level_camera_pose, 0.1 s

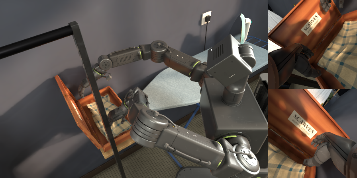R -329 721 785, -21 97 -10, -85 -23 -47, 51, tips 13 7 104, 18 71 105, 3 71 105, -10 71 102, -24 73 92. L -176 770 617, -17 99 -3, 97 17 18, 52, tips 13 -7 104, 17 -71 106, 4 -72 105, -10 -72 102, -23 -73 91. Base. Camera 880, -7 67 74, 99 11 0
R418680446479597490415477453051t500500500i500500500m500500500r500500500l500500500 L456692404483599497597517518052t500500500i500500500m500500500r500500500l500500500 B500500500

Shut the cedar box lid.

R421666438480597490414478455051r499500500 L466689403484599497597516518051i500500499m500500499r499501501
